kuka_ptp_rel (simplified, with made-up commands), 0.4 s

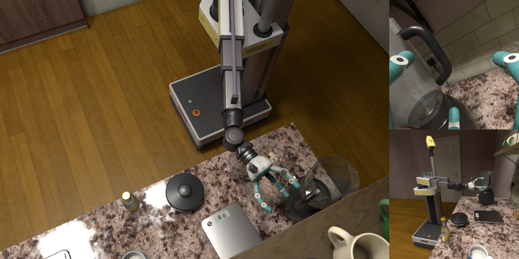R joints -62 121 146 90 -39 61, 326 868 242, -20 98 0, 47 10 -88, 116, tips 0 -66 147, 57 33 147, -57 33 147. Torso joints 672. Camera 720 966 1268, -21 -38 -90, -90 44 3

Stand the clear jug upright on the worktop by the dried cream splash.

PTP_REL {A1 -2.31, A2 20.0, A3 19.6, A4 0.83, A5 1.79, A6 -0.52}
GRIP(116.1)
